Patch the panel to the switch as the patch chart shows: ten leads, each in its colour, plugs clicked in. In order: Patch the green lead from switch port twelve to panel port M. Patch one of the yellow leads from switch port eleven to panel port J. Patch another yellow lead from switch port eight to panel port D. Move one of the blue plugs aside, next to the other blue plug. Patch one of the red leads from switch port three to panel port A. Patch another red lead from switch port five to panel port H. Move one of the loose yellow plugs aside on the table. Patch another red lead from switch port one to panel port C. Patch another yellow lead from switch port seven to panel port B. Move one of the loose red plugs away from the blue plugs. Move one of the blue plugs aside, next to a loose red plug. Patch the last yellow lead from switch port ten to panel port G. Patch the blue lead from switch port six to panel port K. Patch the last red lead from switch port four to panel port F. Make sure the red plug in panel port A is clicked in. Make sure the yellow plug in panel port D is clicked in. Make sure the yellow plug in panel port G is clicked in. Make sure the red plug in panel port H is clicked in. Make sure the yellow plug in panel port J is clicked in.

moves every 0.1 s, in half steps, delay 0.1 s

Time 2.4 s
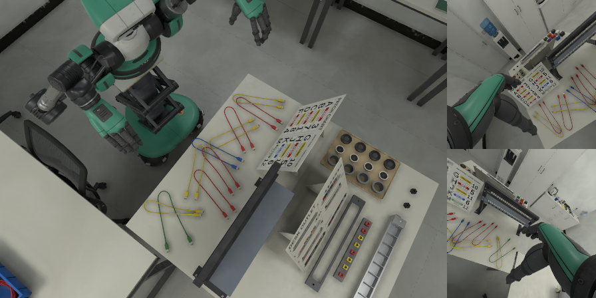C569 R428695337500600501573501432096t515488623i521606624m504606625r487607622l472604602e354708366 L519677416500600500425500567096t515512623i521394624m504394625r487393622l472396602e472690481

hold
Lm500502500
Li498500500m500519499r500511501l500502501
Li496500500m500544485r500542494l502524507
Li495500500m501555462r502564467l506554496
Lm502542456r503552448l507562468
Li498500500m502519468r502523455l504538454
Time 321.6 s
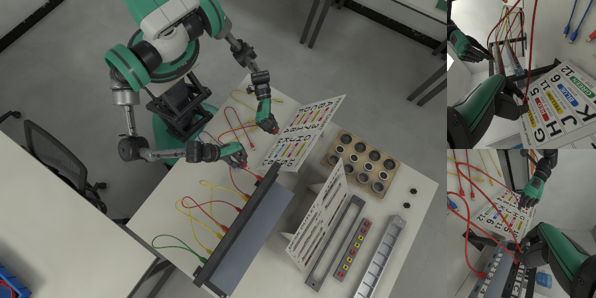C569 R517754329559569458559499581001t515536624i516559625m507545563r490543556l478541551e412764351 L553771372568554450559500581002t515466624i516442626m507455563r490457556l478458551e527789485

R429498401495494495500 L451460427e494476414
R427504405495494493500 L449458427502500502500e516458428
R424508406495494493500 L449458429501498504500t501489497i502512496e535440437
R424510408493494493500 L451458429501498504500t501487496i502514495e544426444
R426510411493494493500 L451464431501500504500t502486495i503516494e537422447
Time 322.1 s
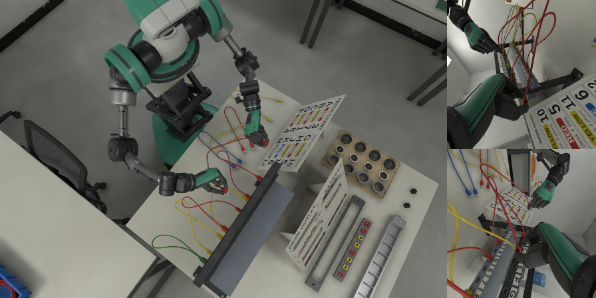C569 R499754305565564459554499584001t516536624i516559625m507545563r490543556l478541551e403762349 L540761354567557452558499582002t515466624i516442626m507455563r490457556l478458551e529780465

R434510422495496493500 L459482439t502484494i503517493e523436457
R447508439497496493500 L468504448501502504500t502482494i503519493e513456472
R466504460497498495500 L484536465t502481493i503519492e515474494
R483502479 L496558477499504504500e512494512
R493500491 L508574489497504504500e504516523
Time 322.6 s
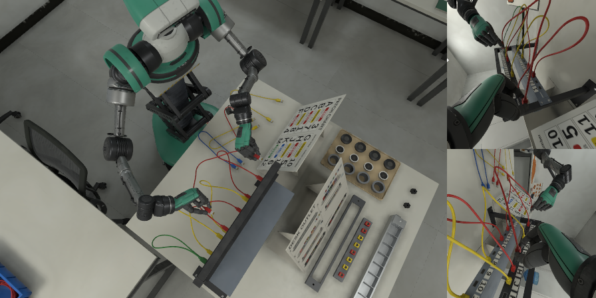C569 R486756290570558460550499586001t516536624i516559625m507545563r490543556l478541551e399759348 L532762341566559453558499581002t515465624i516442626m507455563r490457556l478458551e535766455

R498498498 L509578493497506504500
L509580493t501487496i502514495
L508576491500504502500t501492498i502509497
L500560486500504502500
L493542479
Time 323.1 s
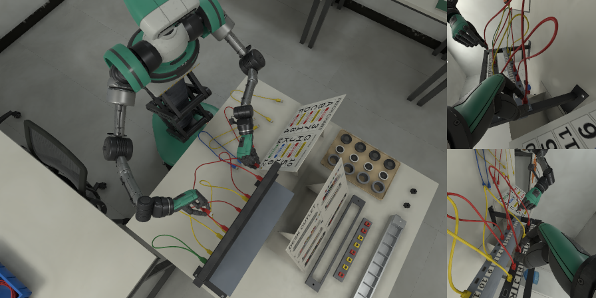C569 R485756289570559459551499586001t516536624i516559625m507545563r490543556l478541551e399758348 L534781339563560451561501579002t515466624i516442626m507455563r490457556l478458551e534771460

L485522469
L478508462
L476496460t501489497i501510497
L478494460t500491498
L490490462
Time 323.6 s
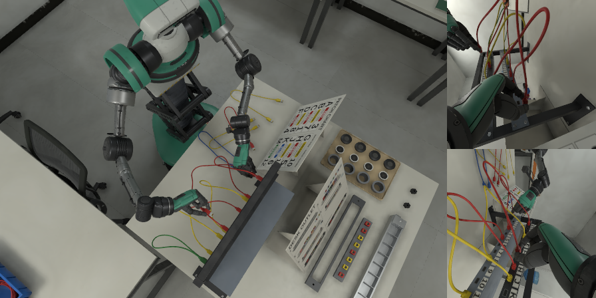C569 R485756289570559459551499586001t516536624i516559625m507545563r490543556l478541551e399758348 L529785330562560450561502579002t516466624i516442626m507455563r490457556l478458551e529772454

L500486465
L506486477
L509490485t501489497i502512496
Lt501487496i502514495
L504496499500500502500t501489497i502512496
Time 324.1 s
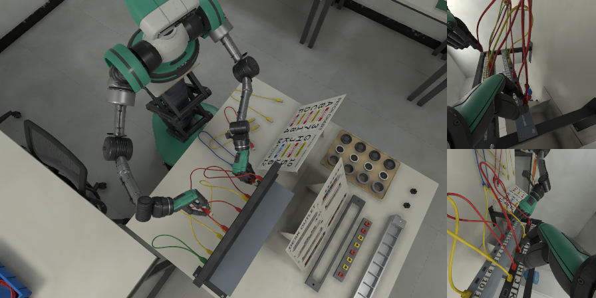C569 R485756289570559459551499586001t516536624i516559625m507545563r490543556l478541551e399758348 L529783324563560450562502579002t515466625i516442626m507455563r490457556l478458551e526768448

Lt501488496i502514495
Lt501486495i503516494
Lt501484495i503517494
Lt501482494i503519493
Lt502481493i503521491
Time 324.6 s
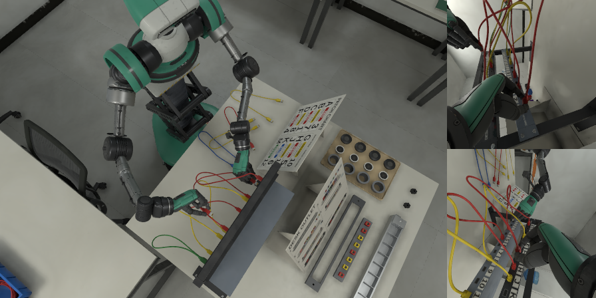C569 R485756289570559459551499586001t516536624i516559625m507545563r490543556l478541551e399758348 L529782324562560450562502579002t515466624i517442626m507455563r490457556l478458551e526767447

R502500502
hold
Lt502480493
hold
hold
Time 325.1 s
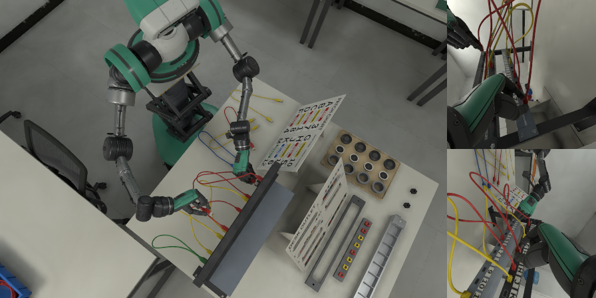C569 R486756289570559459551499586001t516536624i516559625m507545563r490543556l478541551e399759348 L529782324562560450562502579002t515466624i516443626m507455563r490457556l478458551e526767448

hold
hold
hold
hold
hold
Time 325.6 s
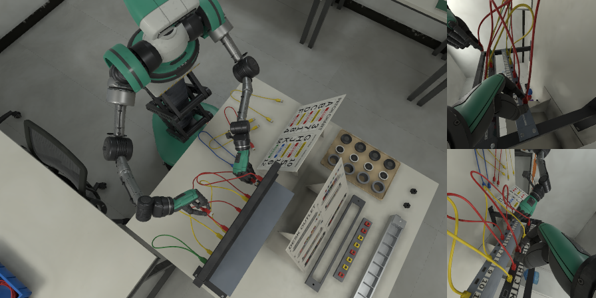C569 R486756289570559459551499586001t516536624i516559625m507545563r490543556l478541551e399758348 L530782324562560450562502579002t515466624i516443626m507455563r490457556l478458551e526767448

hold
L505500497499498504500
L505500495497496508500
L505498495496494510500
L505500495497494508500
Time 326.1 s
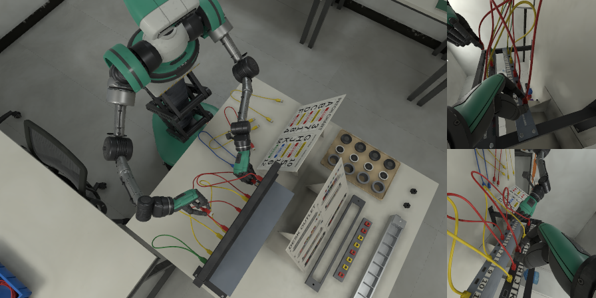C569 R486756289570559459551499586001t516536624i516559625m507545563r490543556l478541551e399758348 L530782323562561450560505580002t515466624i516443626m507455563r490457556l478458551e526768447

hold
L504500499499498504500
R502498500
hold
hold
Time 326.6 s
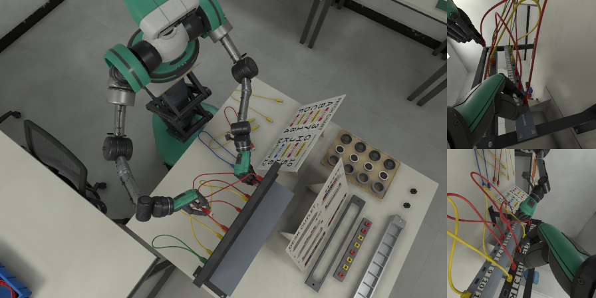C569 R486756289570559459551499586001t516536624i516559625m507545563r490543556l478541551e399758348 L530782322561561451558507581002t515466624i516443626m507455563r490457556l478458551e525768447

hold
hold
hold
hold
L504502501500498502500
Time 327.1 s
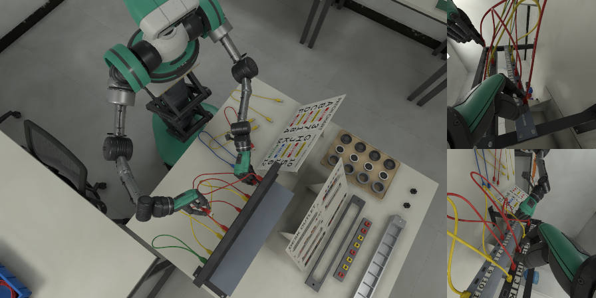C569 R486756289570559459551499586001t516536624i516559625m507545563r490543556l478541551e399758348 L530782322561561451558507581002t515466624i516443626m507455563r490457556l478458551e525768447

L506502499499498504500
L511502498
L513500494499500504500
L513500494
L511500496
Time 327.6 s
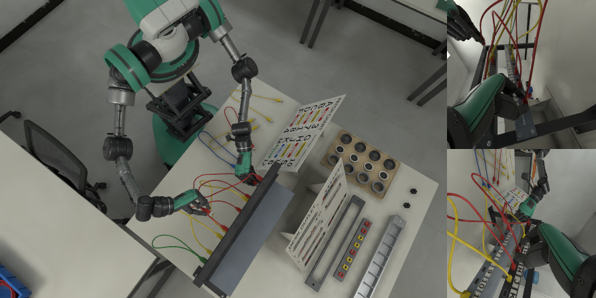C569 R485756289570559459551499586001t516536624i516559625m507545563r490543556l478541551e399758348 L531782322561561450558508581002t515466624i516443626m507455563r490457556l478458551e525768447

hold
L511502498
hold
hold
hold
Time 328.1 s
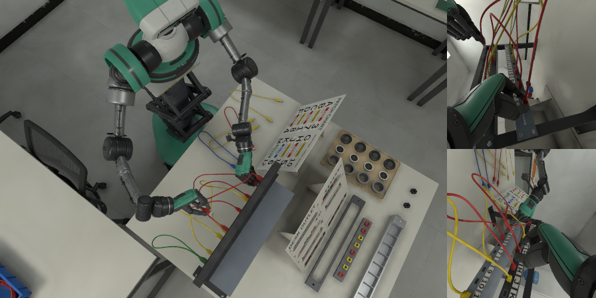C569 R485756289570559459551499586001t516536624i516559625m507545563r490543556l478541551e399758348 L532782321562561450558508581002t515466624i516443626m507455563r490457556l478458551e525767446

hold
hold
hold
L514504498
L521504495t503471488i505529486l500500501
L525504494t505464483i507535480
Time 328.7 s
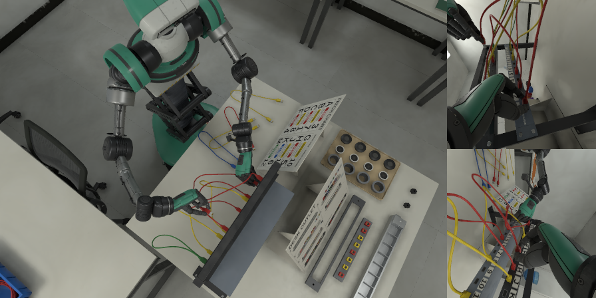C569 R485756289570559459551499586001t516536624i516559625m507545563r490543556l478541551e399758348 L532782321561561450558508581002t515466624i516443626m507455563r490457556l478458551e525767446

L527504494t505464482
L529506495i507535479
L534508493499498504500l501500499
L536508492
L540508492
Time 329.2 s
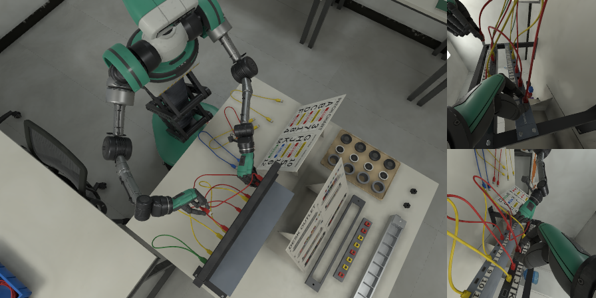C569 R485756290570558459551499586001t516536624i516559625m507545563r490543556l478541551e399758348 L533782320561562450558509581001t517465624i517443626m507455563r490457556l478458551e525766445

L536508494
L533508495
hold
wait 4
L531508495
L523506498
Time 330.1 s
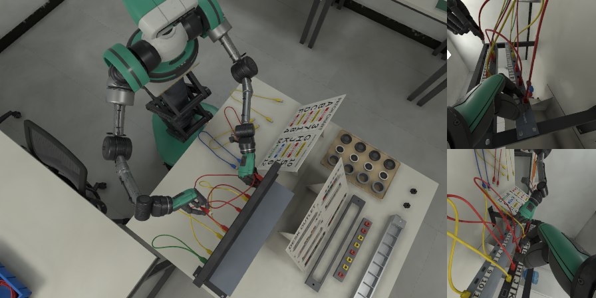C569 R485756290570558459551499586001t516536624i516559625m507545563r490543556l478541551e399758348 L534782320561561450558509581001t517465624i517443626m507455563r490457556l478458551e525766445

L514502498t503465483i507535480
L509500497t501474489i504526487m500500502r500501502l500501501
L504500499t500491497i501507496m500501504r500502505l501501503
Lt499504500i499494500m500501509r500504507l501502507
Lt498506500i498492500m500501506r500502508
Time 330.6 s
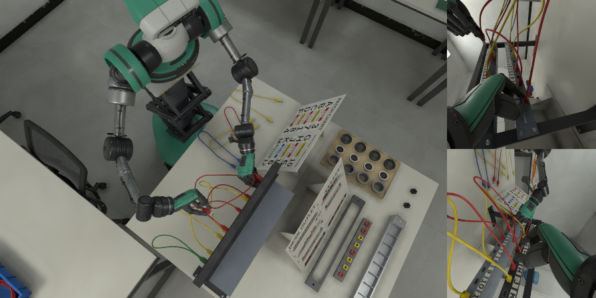C569 R486756289570559459551499586001t516536624i516559625m507545563r490543556l478541551e399758348 L534782320561562451557508582002t516466624i517443626m507456565r490458558l478459552e525766445

Lt498506500i498492500r500501505
L504500501m500500502r500499503l500501504
L502496502i500499500m500500502l500500504
R502500502 L497490508m500500502r500500501l500500505
R511498510 L495482517t500499500m499500502
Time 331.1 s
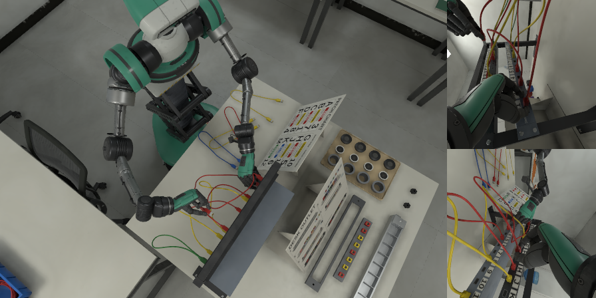C569 R486756289570559459551499586001t516536624i516559625m507545563r490543556l478541551e399758348 L534781320561561450557509582012t515472624i515434625m507457572r490459566l479461560e525766445

R521496522 L495476530
R540494541500502500500 L504476547
R559492560498504500500 L514478561
R574492577498504500500 L517468568
R583494585500506500500 L517450568t500503500i499497500
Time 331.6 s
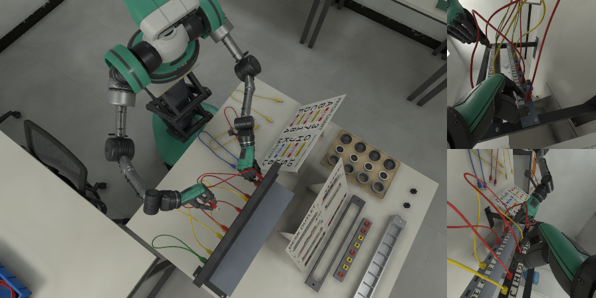C569 R493756295569559458552500585001t516536624i516559625m507545563r490543556l478541551e400761349 L534778327561563452557508582010t515471624i516435625m506457574r490460566l479460564e529768451

R586498583500506498500 L510420560l500501498
R582510570502506498500 L497408544500500502500
R568520540505504497500 L484402534504500499500l500500498
R557522513507504497500 L478412537508498499500i500499500l500500498
R541516495505500497500 L483432552511500498500l500500498
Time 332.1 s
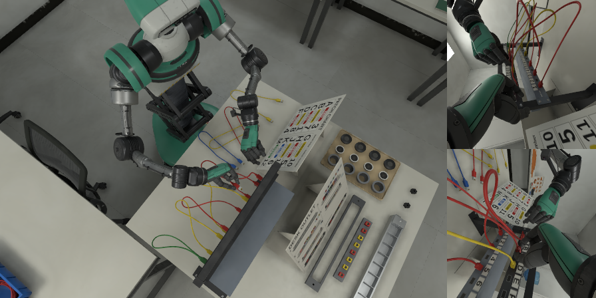C569 R513757313568559456556498583001t516536624i516559625m507545563r490543556l478541551e408766352 L536760341561562451557508582015t515474624i515433625m506457574r490460566l479461562e536765457

R530508491505498497500 L493452568512502498500
R516504490 L510474577511508496500
R509502495 L520486576505514495500
L521502566499514494500
L517510554495510491500
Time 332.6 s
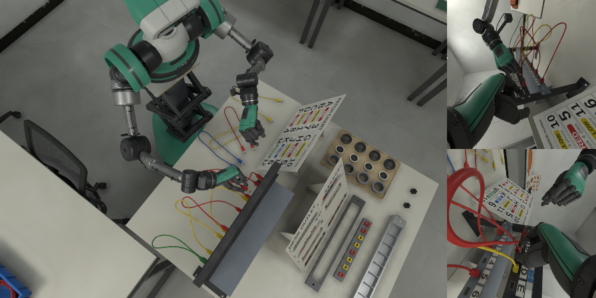C569 R520760311569559458556494583001t516536624i516559625m507545563r490543556l478541551e414766352 L535749356561564453561500579015t515474624i515432625m506457574r490460566l479461560e542761464

L510514536495504491500
L505510521
L501504508498500498500
hold
hold
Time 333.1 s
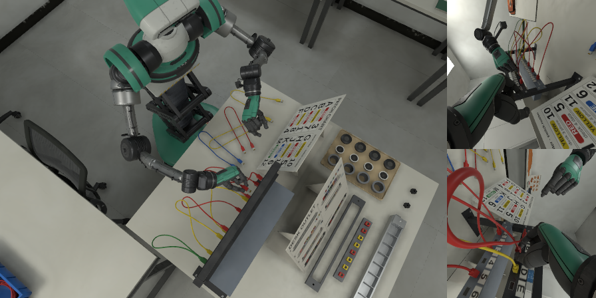C569 R520760311569559458556495583001t516536624i516559625m507545563r490543556l478541551e414766352 L538751364562559448564500577015t515474624i515432625m506457574r490460566l479461560e545765474

hold
hold
hold
hold
hold
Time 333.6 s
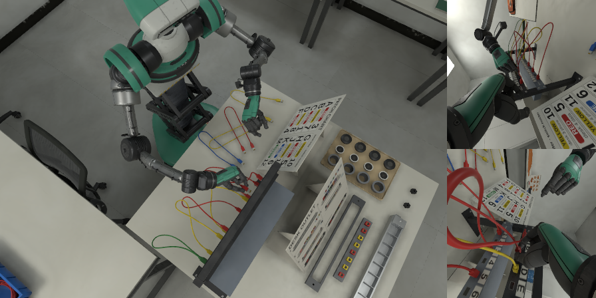C569 R520760311569559458556495583001t516536624i516559625m507545563r490543556l478541551e414766352 L538751364562559448564500577015t515474624i515432625m506457574r490460566l479461560e545765474

hold
hold
R500498500500502502500
R502498498499504504500 L500500502
R507496497497506508500
R509496495494506509500
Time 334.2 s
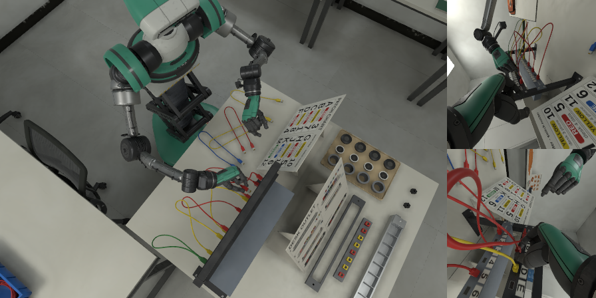C569 R520760311568560457557495582001t516536624i516559625m507545563r490543556l478541551e414765352 L538751364562559448564500577015t515474624i515432625m506457574r490460566l479461560e545765474

R511494496495506507500
R509496495
R509498493500502502500
R509498493
R507498495
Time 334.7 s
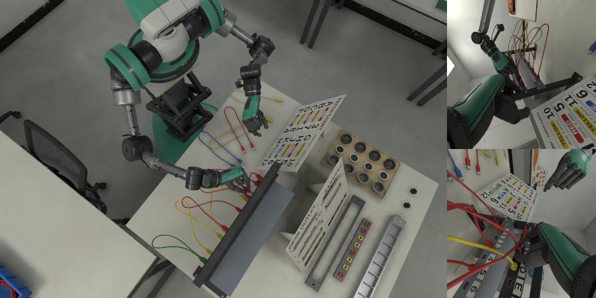C569 R522759309563562453560501580001t516536624i516559625m507545563r490543556l478541551e417763351 L538751364562559448564500577015t515474624i515432625m506457574r490460566l479461560e545765474

R505500495
hold
hold
hold
hold
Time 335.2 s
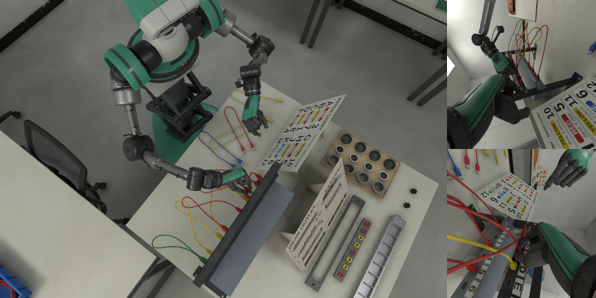C569 R523759309563562453560501580001t516536624i516559625m507545563r490543556l478541551e418762351 L538751365562559448564500577015t515474624i515432625m506457574r490460566l479461560e545765474

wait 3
R505502493t502528488i504474488r500500501
R510502487t503534483i506468483
R513504484t504535482i506467482
R515504482
R515504480r500500499
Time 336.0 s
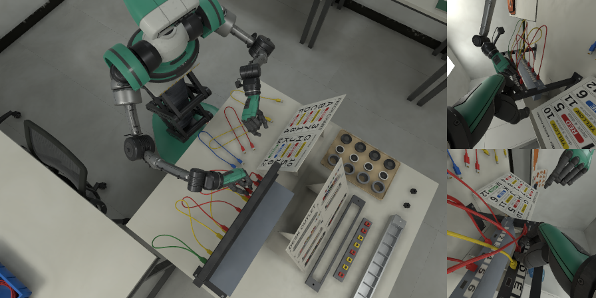C569 R524759308563562453560501580000t516537624i517559625m507545563r490543556l478541551e419761351 L538751365562559448564500577015t515474624i515432625m506457574r490460566l479461560e545765474

R518504477
R518504477
R518506475
R518506475
hold
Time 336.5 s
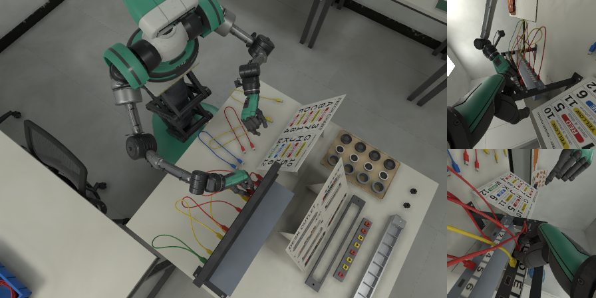C569 R525759306563562454559501581000t518538624i516560625m507545563r490543556l478541551e422760351 L537750365562558448564500577015t515474624i515432625m506457574r490460566l479461560e545765474

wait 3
R518508477
hold
hold
R513506484
R507502493t500525489i504473488
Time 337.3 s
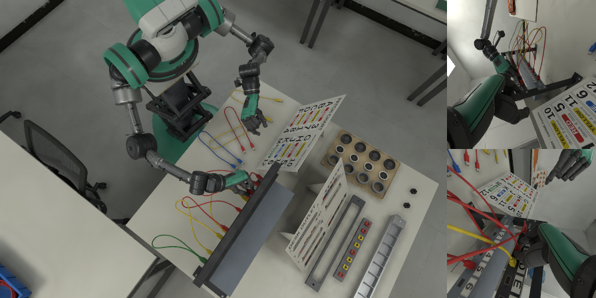C569 R525759306563563454559501581000t519538624i517560625m507545563r490543556l478541551e422759351 L537750365562558448564500577015t515474624i515432625m506457574r490460566l479461560e545765474

R503502496t500509497i501490497
R502500498t500499500i500501500
R502500498i500501500
R502500498t500499500i500502500
Rt500498500i500502500
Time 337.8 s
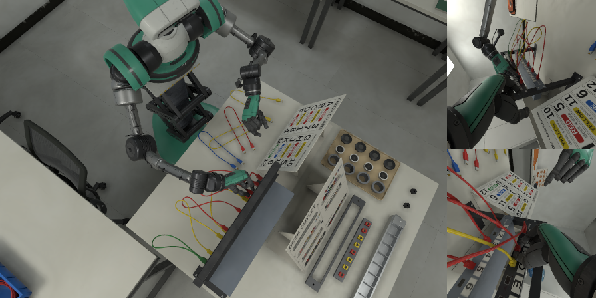C569 R525759307563562453560501580003t519536624i516562625m507545563r490543556l478541551e421760351 L538751365562559448564500577015t515474624i515432625m506457574r490460566l479461560e545765474

R500498500t500497500i500504500 L502500500
R495494503t500496500i500504500 L507504507
R489488508 L515508519
R479478519t498490500i499504500m500499505r500498504l500500503 L528518537502502502500
R475470530500498500500t497490500i499502500m500499506l500499503 L540526553503504505500
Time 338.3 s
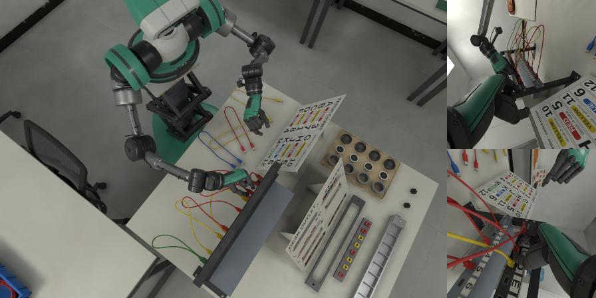C569 R524757307563562452560501580009t519532624i516566625m506545563r490543556l478541551e420761350 L540752367562559448564500577015t515474624i515432625m506457574r490460566l479461560e545765476

R489474545500494500500t497494500m500500506r500498507l501498506 L553536570505504505500
R507486558500490500500m500500506r500500504l500499504 L562540579505504505500
R528498574500486500500m500500505r500500504l500500503 L564548579503504505500
R543504586500482498500m500499504l500500502 L561556575
R550512591502482498500m500500502r500500502 L555568570500500498500
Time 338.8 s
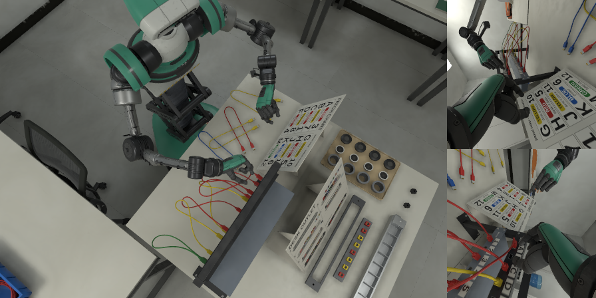C569 R525753321566562457554501584016t516525624i516568625m507544573r490541563l478540557e417762351 L554762384558563448567500574015t515474624i515432625m506457574r490460566l479461560e547766498

R549518593502482498500r500500502 L550576567499496496500
R548532589500482500500l501500501 L544582562495494493500
R545546584500484500500r500499501 L541586559493494491500
R542562576500486500500 L539586559493492491500
R541574574500486498500 L535584560495490493500
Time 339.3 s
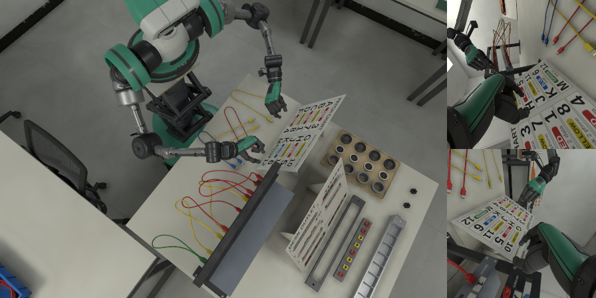C569 R537761344572562468541500591016t516525624i516568625m507544574r490541566l479540559e425767355 L566782400563558448564500577015t515474624i515432625m506457574r490460566l479461560e542764523

R539578571500486498500 L526582561497486493500
R537580571500488498500 L520580564497482495500
R533578568500488498500 L516576565497480495500
R531578570500490498500 L511574567498478498500e441536541
R527578567498490498500 L505568570500474500500e421556538
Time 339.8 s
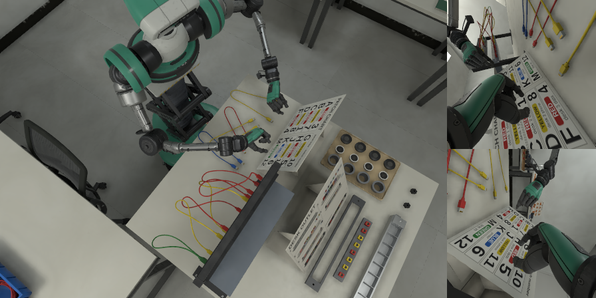C569 R547781362576561476531499595016t516525624i516568625m507544574r490540566l479540559e429776363 L572801417572553455553500585015t515474624i515432625m506457574r490460566l479461560e534760538

R525580567498490498500 L499562577502470502500e403564537
R525578567500492498500 L495554582501466504500e389562532
R523582569500492500500 L490550586503464507500e384558525
R521582570498492500500 L490538573503468507500e396546517
R517582570498494498500 L490530559505474507500
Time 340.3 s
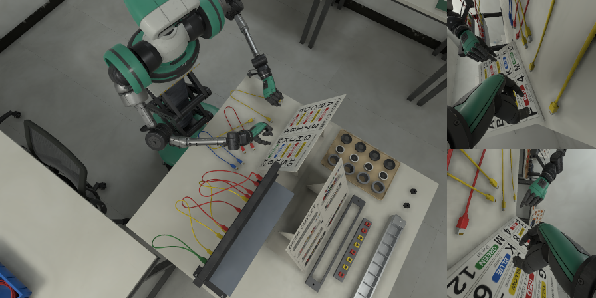C569 R554801379578560481523500597016t516525624i516568625m507544574r490540566l479540559e432783372 L572816437579556475530501595015t515474624i515432625m506457574r490460566l479461560e511773547

R516574565500494498500 L494516536503482505500
R511566555500496498500 L497510520
R510546538500496498500 L499502506500496500500
R504530525
R502512511
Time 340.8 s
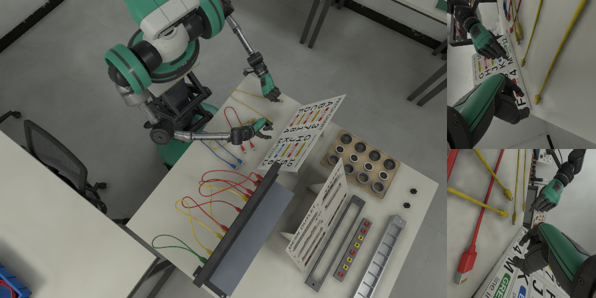C569 R557817392580558485519500598016t516525624i516568625m507544574r490540566l479540559e434788381 L571819444579559484520500598015t515474624i515432625m506457574r490460566l479461560e499777548

hold
hold
L500500500
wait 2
L500506500
L502514502500502500500
L502524502500506500500
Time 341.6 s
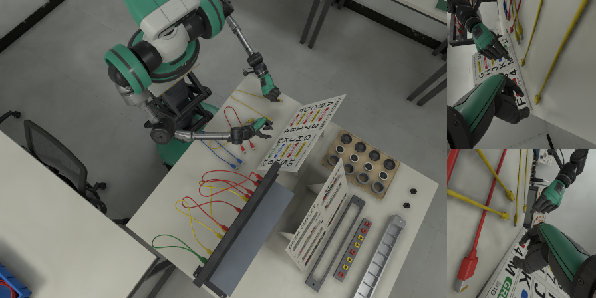C569 R557818393580558485519500598016t516525624i516568625m507544574r490540566l479540559e434789382 L571820444579559484520500598015t515474624i515432625m506457574r490460566l479461560e499778548

L502532502500508500500
L502532502
L502528502
L500518500
L500512500
